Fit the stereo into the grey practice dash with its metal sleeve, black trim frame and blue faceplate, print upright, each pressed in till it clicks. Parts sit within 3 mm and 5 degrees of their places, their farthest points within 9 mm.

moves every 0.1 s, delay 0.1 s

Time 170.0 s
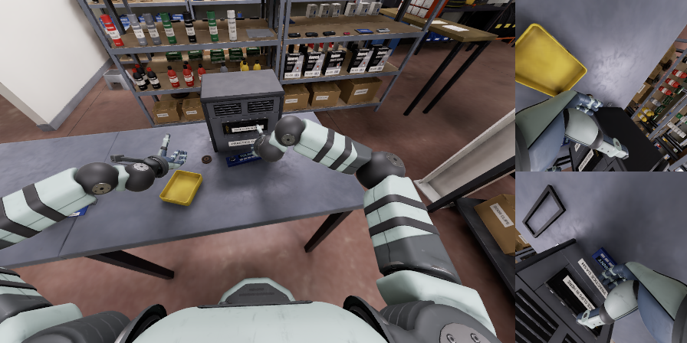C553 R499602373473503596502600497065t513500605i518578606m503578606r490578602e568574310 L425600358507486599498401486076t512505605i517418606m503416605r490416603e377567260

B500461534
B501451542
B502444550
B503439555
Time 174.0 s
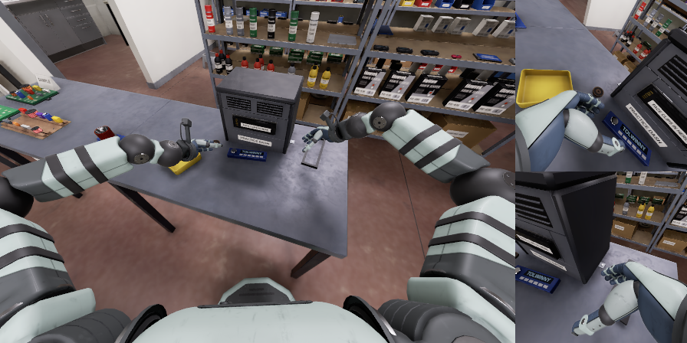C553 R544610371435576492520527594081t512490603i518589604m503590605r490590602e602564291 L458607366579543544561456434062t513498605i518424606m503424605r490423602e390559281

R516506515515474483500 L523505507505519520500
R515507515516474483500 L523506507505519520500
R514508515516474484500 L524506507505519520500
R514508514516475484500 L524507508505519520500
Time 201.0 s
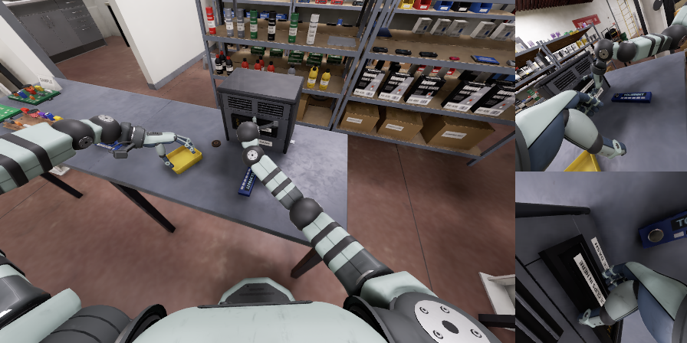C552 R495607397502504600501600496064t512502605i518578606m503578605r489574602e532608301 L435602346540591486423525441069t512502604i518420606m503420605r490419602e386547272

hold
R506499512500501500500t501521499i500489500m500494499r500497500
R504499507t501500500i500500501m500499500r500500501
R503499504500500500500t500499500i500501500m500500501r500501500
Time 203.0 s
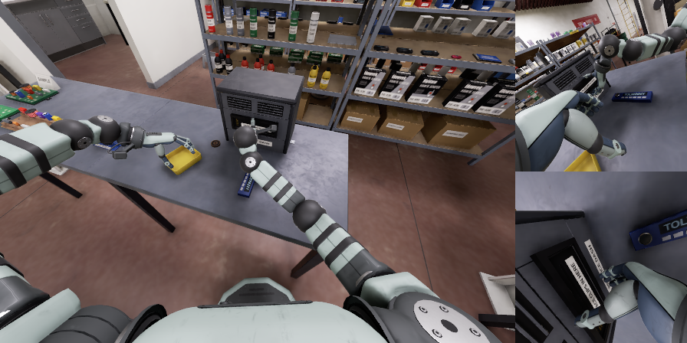C553 R493607390502504600501600496071t513499605i517580606m504583606r489584602e534609298 L435602345540591486423525441069t512502604i518420606m503420605r490419602e385547269

R500499499t499502500i500500499m500497500r500495500
R500499499501501500500t500509500i500496500m500496500r500494500
R501500500501501500500t500501500i500501500m500499500r500499500
R502500501t500502500i500497500m500495500r500496500
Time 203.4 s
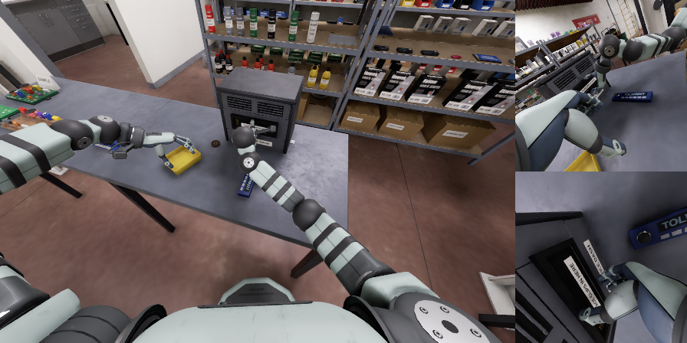C553 R493607389504503600501600497055t512507605i517574606m503575606r489574602e534609299 L435602345540591486423525441069t512502604i518420606m503420605r490419602e385547269

R502499503t500503500m500498500
R503499506t501519497i500490499m500495499
R504499507t500499500i500500499m500499500
R506501509i500501500
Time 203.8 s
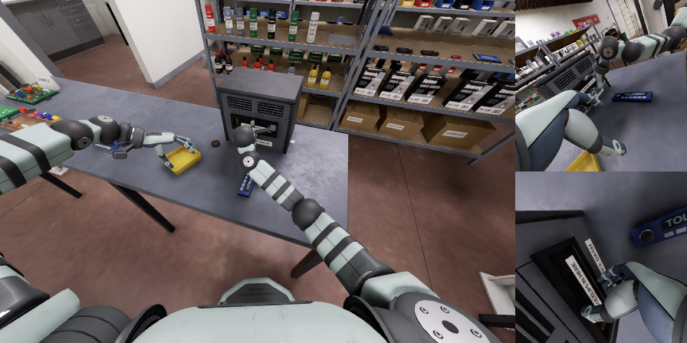C553 R493607391505502600500600498045t513512605i517569606m503571605r489570602e533608299 L435602345540591486423525441069t512502604i518420606m503420605r490419602e385547269

R507501513t501492500
R508500517t501491500
R508500517t502490500
Rt502489501i501503501
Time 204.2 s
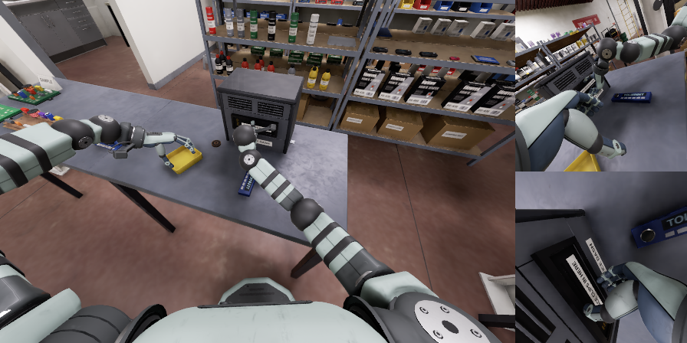C552 R493607394504503600501600497042t511514604i517568605m503570606r489570602e532608301 L435602346540591486423525441069t512502604i518420606m503420605r490419602e386547272

Rt502488501
Rt502488501i501504501
R507499515t503487501 L501501503499499500500t500501500i500499500m500499500r500499500
R505499507501499498500t503482500i501509500m500503500r500503500 L500500501496496497500t500505500i500495500m500495500r500496500
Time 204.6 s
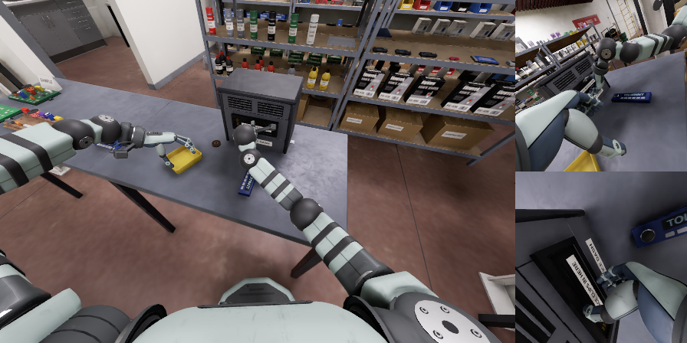C552 R493607394504503600501600497043t512513604i517567605m503570606r489570602e532608301 L435602346540591486423525441069t512502604i518420606m503420605r490419602e386547272

R502498497502496494500t503477499i501515500m500507500r500507500 L498499498492492494500t500507499i500494499m500492500r500493500
R500500490503490486500t502480498i502519499m500509500r500510500 L496498497486487490500t500507499i500493499m500492500r500492500
R498501483505484478500t499496500i502518498m500508500r500509500 L495497496482483486500
R496499477507481475500t498504501i500503500 L495495495480481485500
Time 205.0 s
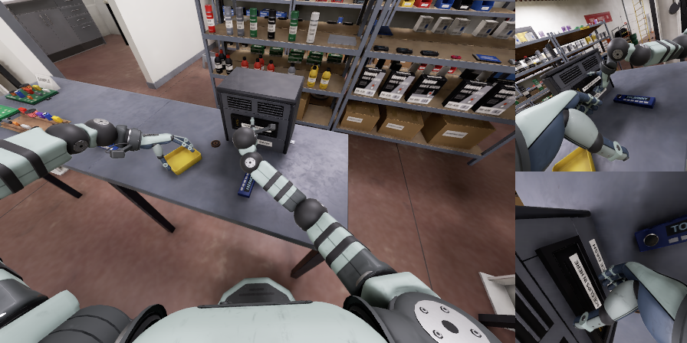C553 R493607390497501600511599499074t514492604i518581605m503577606r489577602e536609299 L434601343550585481433523430081t512508604i518413605m503412605r489412603e383549266

R495498476507480474500t499507501i499495501 L495495495479481485500
R496499479507479474500 L495497497478481485500
R497500483507479474500 L495499499477481485500
R497501486508478475500 L495499500476481485500
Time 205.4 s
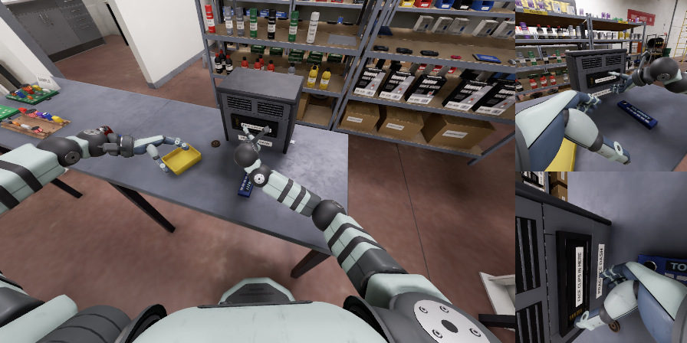C553 R490607381467498595546587518072t513497604i518583606m503581606r489582602e550612300 L432599342573563475460510409081t512510603i518411604m503410605r489410602e379557262

R498500487509478475500 L495499499476481485500
R500500488509478476500 L496499499476481485500
R501499489509477476500 L496499499475481486500
R501500489509477476500e525501493 L496500499475482486500
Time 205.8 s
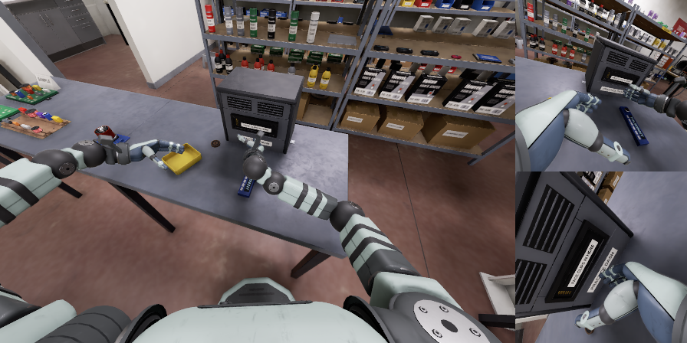C553 R488608375439505579564562545072t513497604i518582606m503581606r489582602e562612299 L430598342591536481486482403081t512510603i518411604m503410605r489410602e376562256

R501501490509477476500e524498494 L496500499475482486500
R501501491509477477500 L496501500475483485500
R501502490509476478500 L497501500475483485500
R501501490510476477500 L497502500475483486500
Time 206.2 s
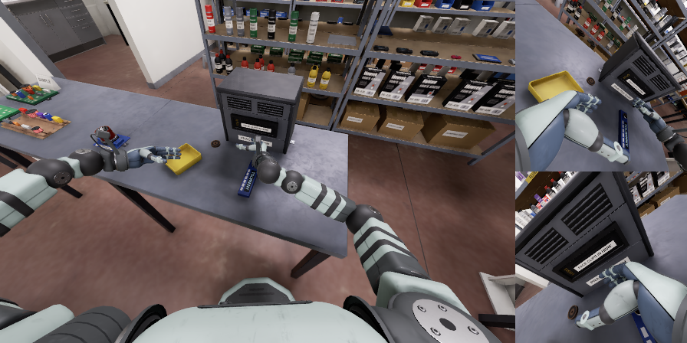C553 R487610371420522556560531574072t513497604i518582606m503581606r489582602e572611296 L428598343599510497503448415081t512510603i518411604m503410605r489410602e374565252

R501501490510477477500 L499501500475483486500
R501501491510476477500 L498502501474483485500
R501501490509476478500e513482504 L498502501474483485500
R502501490509476478500e509482505 L499502501475484486500
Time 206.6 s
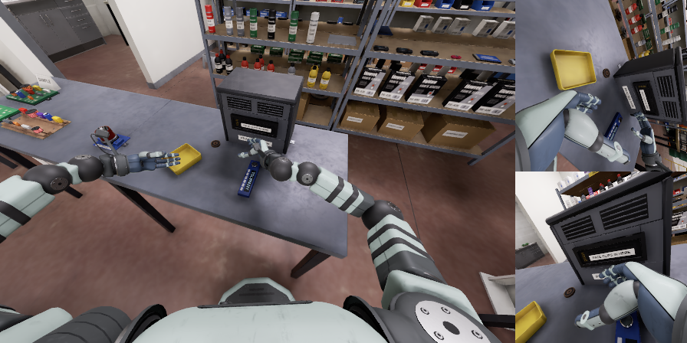C553 R487611366416544531535501594072t513497604i518582606m503581606r489582602e581604297 L426599345597492523507418442081t512510603i518411604m503410605r489410602e373566249

R502502490510476478500 L499502501476485486500
R501502489511476479500 L499502501478486487500
R501501488511476479500 L500501501481487489500
R501502488511476479500 L501501500485490492500
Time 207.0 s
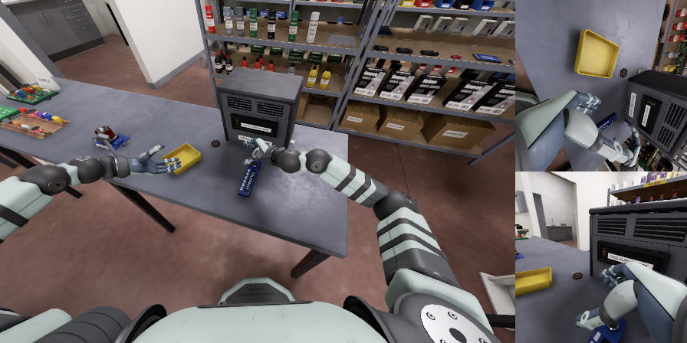C553 R487613361427568510497481598072t513497604i518582606m503581606r489582602e585596299 L425600346586485548497403476081t512510603i518411604m503410605r489410602e373567247

R501503489511475479500e495480509 L501500500489493494500
R501503489511475479500e493482509 L501500500494496497500
R501503488511476479500
R501505488511476479500
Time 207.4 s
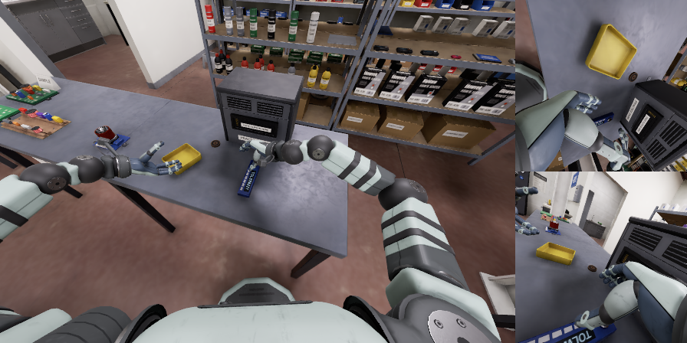C553 R488615356450587500455474585072t513497604i518582606m503581606r489582602e584587302 L425600347579486560489401492081t512510603i518411604m503410605r489410602e373566247

R500505489512475480500 L501498498
R500506490512475481500
R500507492511476481500
R499508494510478483500e483487507
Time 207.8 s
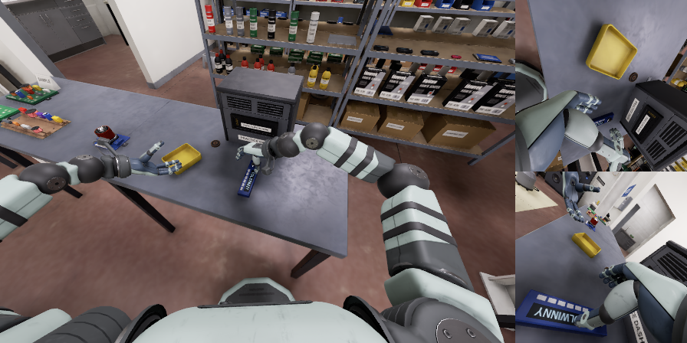C553 R489618352478598503420481557072t513497604i518582606m503581606r489582602e580578306 L425600347579487560489401492081t512510603i518411604m503410605r489410602e373566247

R499508496509481485500e483490506
R500507497508485489500e486492506
R500505498506489491500e488493504
R500502499503494495500
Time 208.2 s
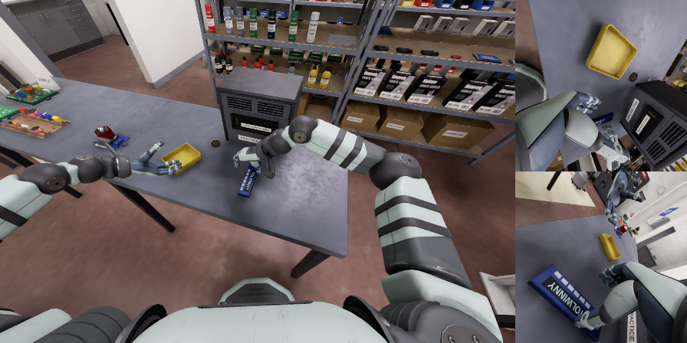C553 R489622351498599513405495530072t513497604i518582606m503581606r489582602e573572309 L425600347579487560489401492081t512510603i518411604m503410605r489410602e373566247

hold
hold
hold
hold
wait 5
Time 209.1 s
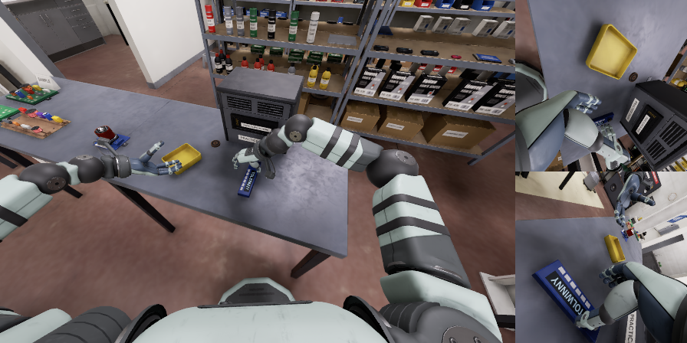C553 R489622351502599515403498525072t513497604i518582606m503581606r489582602e571571309 L425600347579487560489401492081t512510603i518411604m503410605r489410602e373566247

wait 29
R504508500501501501500t499502500i500499500m500499500r500498500
R507518500501502501500t499505500i500496500m500496500r500495500
R506523500t500505500
R503522500t500504500i500497500m500496500r500495500
